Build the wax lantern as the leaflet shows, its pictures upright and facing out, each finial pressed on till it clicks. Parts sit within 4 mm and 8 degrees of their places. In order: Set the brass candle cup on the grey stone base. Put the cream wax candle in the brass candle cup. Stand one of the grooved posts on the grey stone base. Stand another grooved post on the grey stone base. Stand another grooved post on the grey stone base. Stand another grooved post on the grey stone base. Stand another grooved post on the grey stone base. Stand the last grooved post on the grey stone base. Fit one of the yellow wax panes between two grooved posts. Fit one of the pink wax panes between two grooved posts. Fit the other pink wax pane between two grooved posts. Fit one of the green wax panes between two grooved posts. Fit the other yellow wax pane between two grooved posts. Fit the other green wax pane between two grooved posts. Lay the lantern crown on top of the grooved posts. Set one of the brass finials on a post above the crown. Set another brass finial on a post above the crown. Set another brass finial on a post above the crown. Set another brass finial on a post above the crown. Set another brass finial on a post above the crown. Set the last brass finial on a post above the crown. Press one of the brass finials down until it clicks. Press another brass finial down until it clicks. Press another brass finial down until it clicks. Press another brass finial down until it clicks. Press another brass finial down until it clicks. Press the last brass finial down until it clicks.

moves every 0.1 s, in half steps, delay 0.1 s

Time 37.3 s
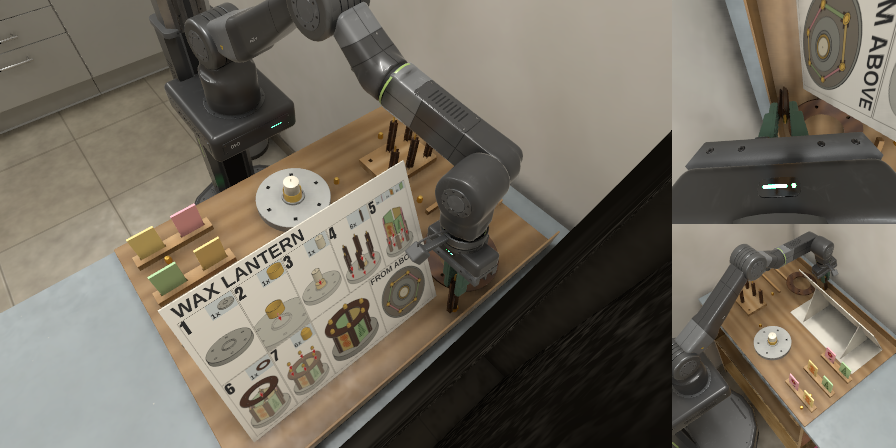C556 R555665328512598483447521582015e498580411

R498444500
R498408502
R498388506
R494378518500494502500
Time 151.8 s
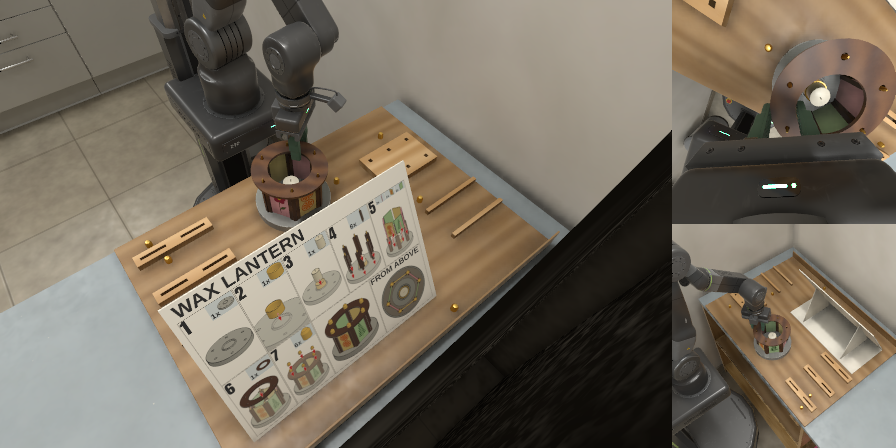C556 R482660407500600499473499404035e452531459

hold
hold
hold
R498496500
R498476500
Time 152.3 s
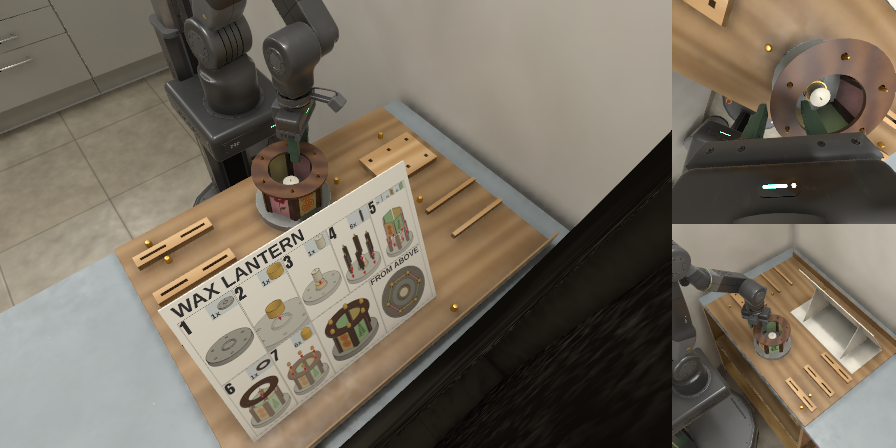C556 R482660407500600499473499404048e452531459

R504454500500498502500
R530448502500482506500
R560460501500466512480
R580490501502456516500
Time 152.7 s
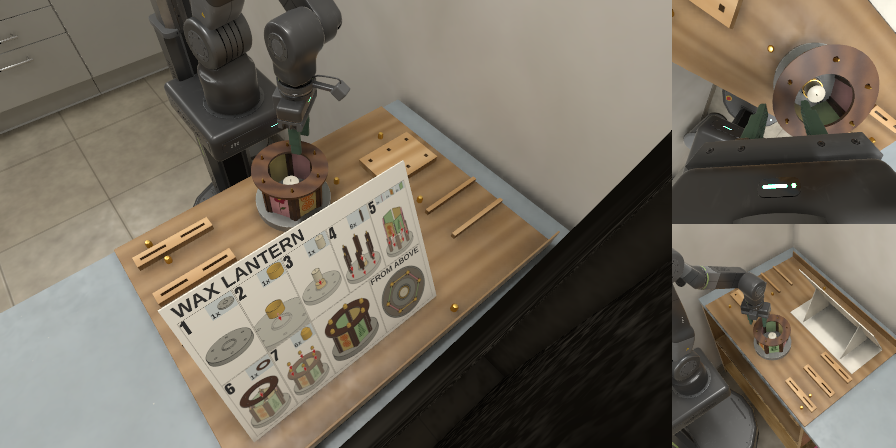C556 R484652407498600499478498402048e449530463

R582524499502452518500
R560564499502464514500
R534590500502480506500
R512592500
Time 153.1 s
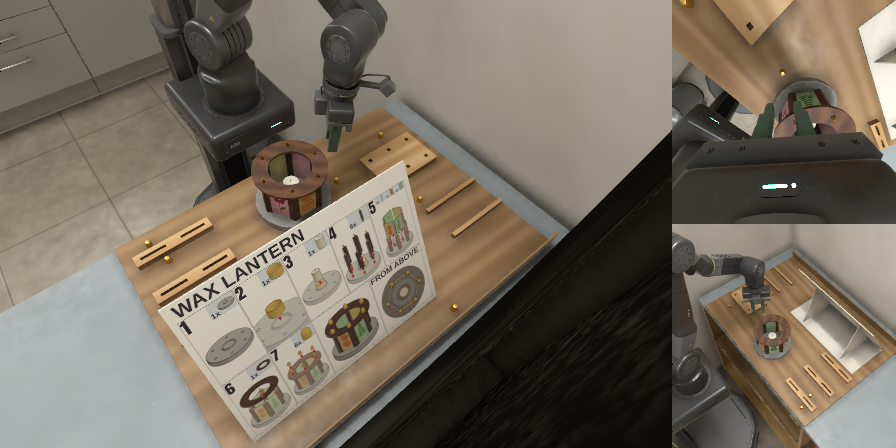C556 R500657407487599498510499400028e464534457

R502580500500498500500
R498560502
R498538502
R498518500
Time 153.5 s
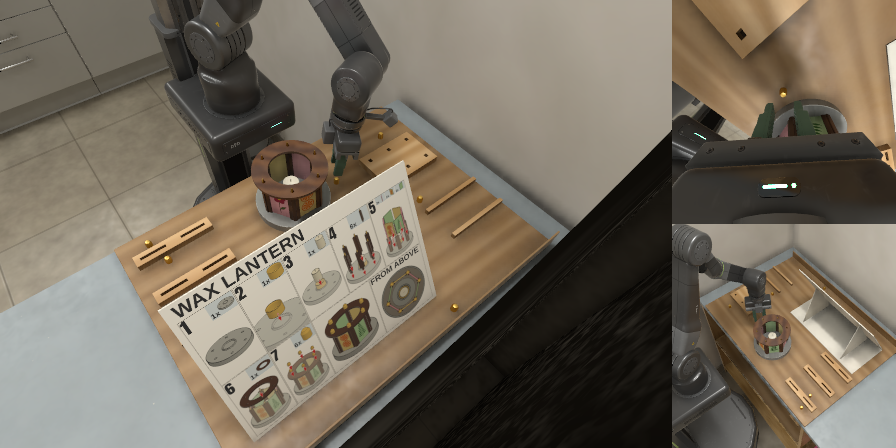C556 R502674406485599498513500401028e477541449

hold
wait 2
R498498502
hold
R496498502
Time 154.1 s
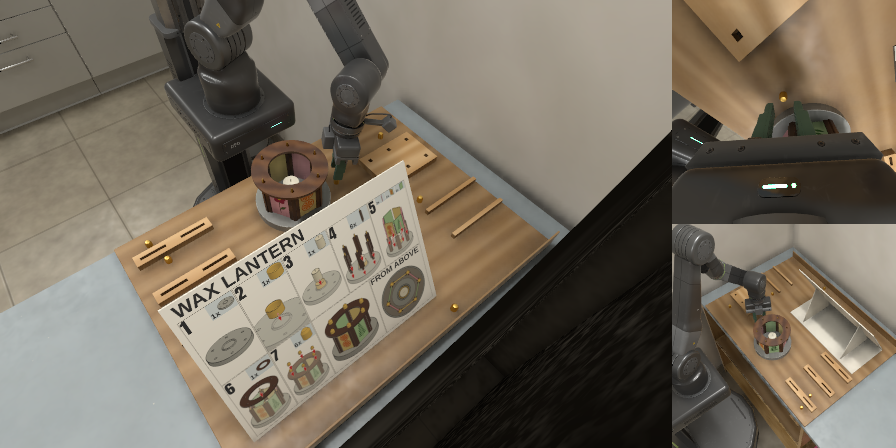C556 R502677406486599498513500401028e478542448

R496498502
hold
hold
R498514502
R498528500
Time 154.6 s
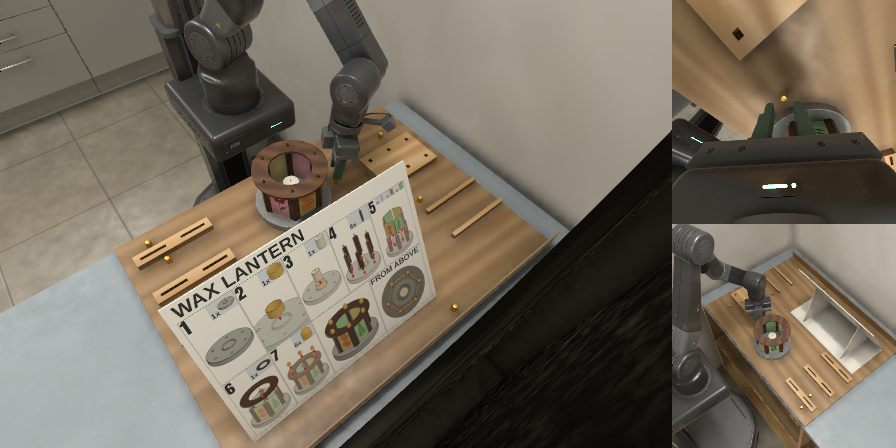C556 R502677407486599498513500401028e479542448

R498534500
R498530500500500498500
R498522502
R498512500
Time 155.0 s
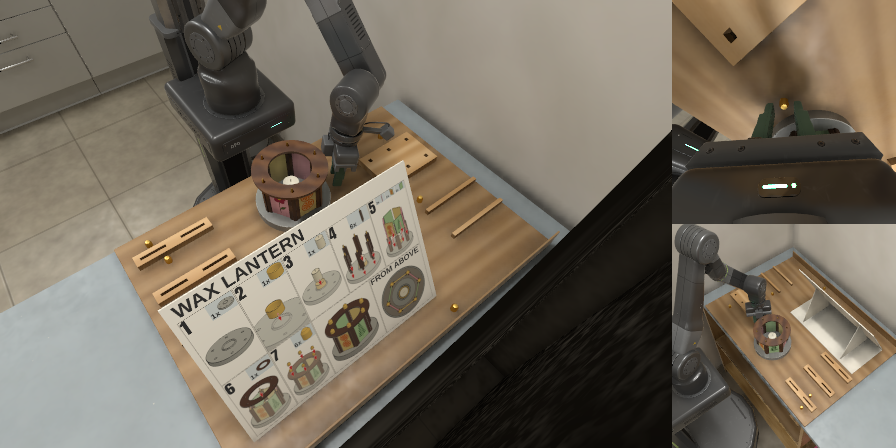C556 R502683407486599498513500401028e482545445

hold
hold
R498500502500500500480
hold
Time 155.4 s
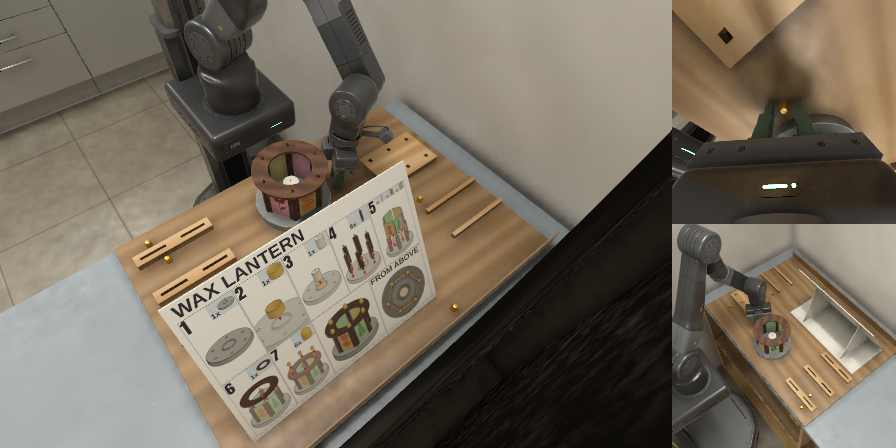C556 R502685407487599498513500401028e483546444

hold
hold
hold
R500498500500500500495
hold
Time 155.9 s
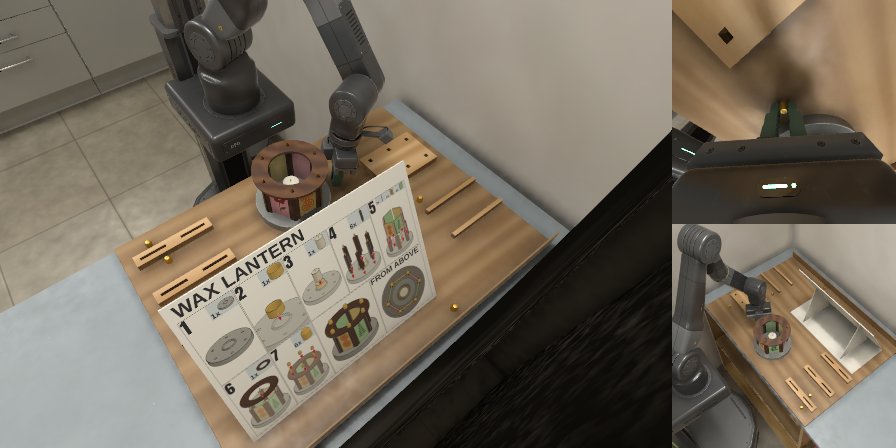C556 R502685407486599498513500401012e484546444

hold
hold
R498478502
R498450502
R496416502
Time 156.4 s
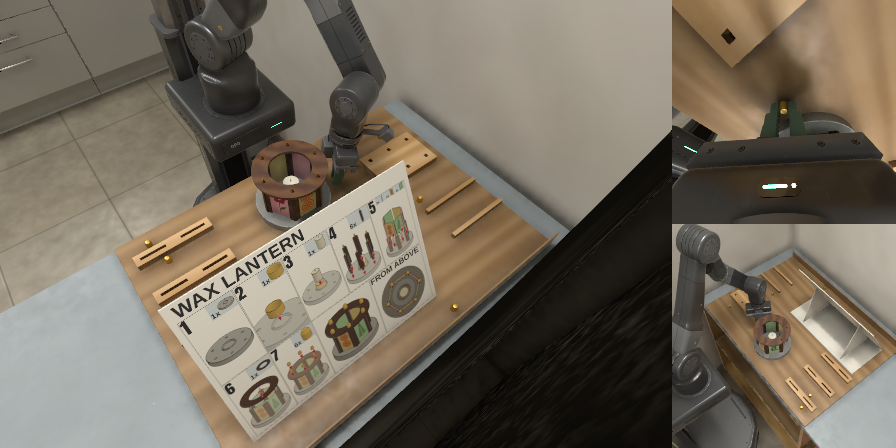C556 R502682407486599498513500401012e483545445

R494390500
R482374494
R468374488
R448398481
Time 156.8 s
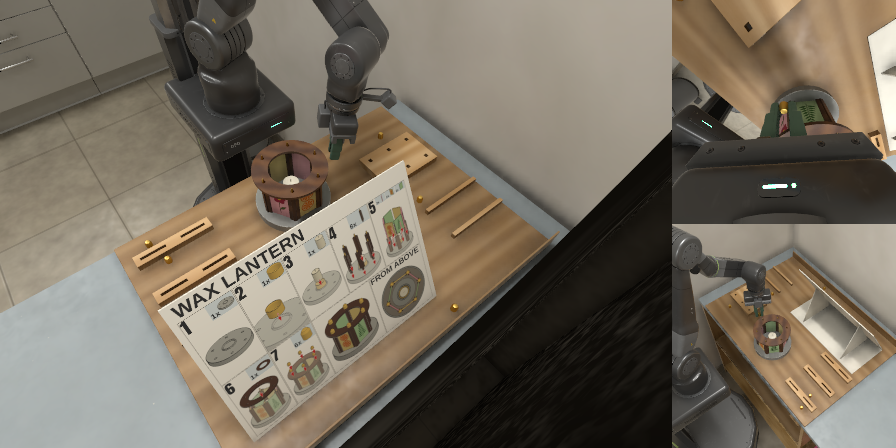C556 R500658406487599498513500401012e467535454

R436432475
R454476483
R482508494
R500516500
